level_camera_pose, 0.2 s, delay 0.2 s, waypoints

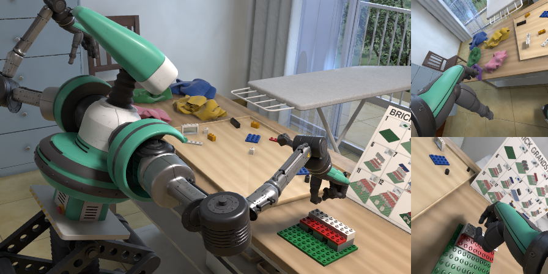R 339 643 1117, -1 100 1, 80 0 60, 1, tips 17 35 106, 19 59 108, 7 44 74, -10 40 66, -21 39 59. L -399 427 1663, -2 100 0, -51 -1 -86, 96, tips 15 12 123, 21 -106 124, 4 -106 125, -13 -107 122, -28 -104 102. Base. Camera 719, 2 39 92, 100 -5 0
R585661529499600501580500560001t500500500i500500500m500500500r500500500l500500500 L400607666498600500449499414096t500500500i500500500m500500500r500500500l500500500 B500500500

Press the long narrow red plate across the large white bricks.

R584660530500600499579501561001i499500500r499501500 L400607667498600499449498414096 B517582545
